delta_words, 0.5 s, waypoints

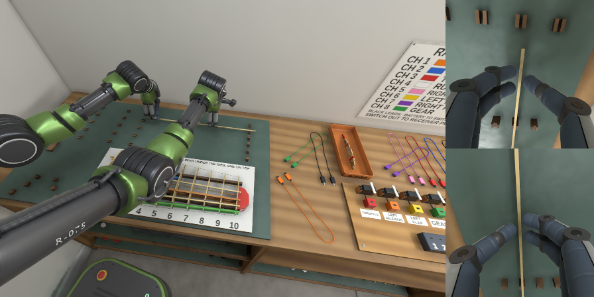R -15 595 609, 0 100 0, -8 0 -100, 7, tips 0 -13 146, 12 12 146, -12 12 146. L -265 596 643, 0 100 0, 14 0 99, 7, tips 0 13 145, 12 -12 147, -12 -12 147. Base. Camera 650, 3 79 62, 100 -4 0

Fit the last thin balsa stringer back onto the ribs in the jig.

R left 2 down 17 tipaway 0 open 1t500500500i500500500m500500500 L down 18 away 1 tipaway 1 open 1t500500500i500500500m500500500 B500500500
